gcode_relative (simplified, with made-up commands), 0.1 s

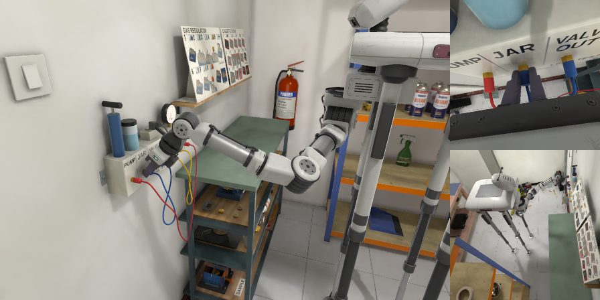R 775 457 971, 63 5 -77, 8 -100 0, 15. Base. Camera 212 1122 1392, 37 -85 -38, -91 -41 1

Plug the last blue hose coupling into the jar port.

G91 G1 X0.0 Y0.0 Z0.0 A0.0 B0.0 C0.0 S31.1
